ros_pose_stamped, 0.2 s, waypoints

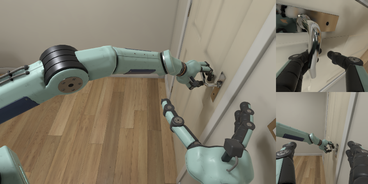R 622 -190 1195, 76 65 -7, 65 -76 -2, 152, tips 0 -92 177, 15 90 178, -15 90 178. L 977 -44 980, 78 -33 -54, -50 20 -84, 21, tips 0 28 177, 15 -10 176, -15 -22 178. Camera 336 -259 1518, 47 49 -73, 73 -68 1
right_pose: {position: {x: 0.6220, y: -0.1902, z: 1.1952}, orientation: {x: -0.688, y: -0.249, z: -0.637, w: 0.242}}
right_gripper: {position: 0.1523}
right_thumb: {thumb_x: 0.0000, thumb_y: -0.0918, thumb_z: 0.1767}
right_index: {index_x: 0.0152, index_y: 0.0901, index_z: 0.1782}
right_middle: {middle_x: -0.0152, middle_y: 0.0901, middle_z: 0.1782}
left_pose: {position: {x: 0.9770, y: -0.0444, z: 0.9798}, orientation: {x: -0.487, y: 0.728, z: -0.402, w: 0.266}}
left_gripper: {position: 0.0212}
left_thumb: {thumb_x: 0.0000, thumb_y: 0.0279, thumb_z: 0.1766}
left_index: {index_x: 0.0152, index_y: -0.0099, index_z: 0.1760}
left_middle: {middle_x: -0.0152, middle_y: -0.0217, middle_z: 0.1784}

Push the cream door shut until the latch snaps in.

right_pose: {position: {x: 0.6227, y: -0.1901, z: 1.1948}, orientation: {x: -0.688, y: -0.249, z: -0.637, w: 0.243}}
left_pose: {position: {x: 0.9766, y: -0.0400, z: 0.9756}, orientation: {x: -0.484, y: 0.732, z: -0.399, w: 0.265}}
left_gripper: {position: 0.0147}
left_thumb: {thumb_x: 0.0000, thumb_y: 0.0229, thumb_z: 0.1766}
left_index: {index_x: 0.0152, index_y: -0.0099, index_z: 0.1780}
left_middle: {middle_x: -0.0152, middle_y: -0.0157, middle_z: 0.1784}
